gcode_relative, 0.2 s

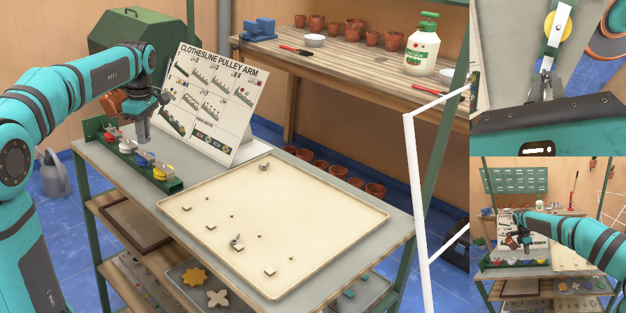R 439 320 113, 0 -1 -100, -83 -56 0, 16. Camera -21 -685 667, 53 69 -49, 80 -61 2

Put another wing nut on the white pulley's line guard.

G91 G1 X-1.5 Y47.7 Z1.1 A-0.2 B0.2 C-3.9 S7.3
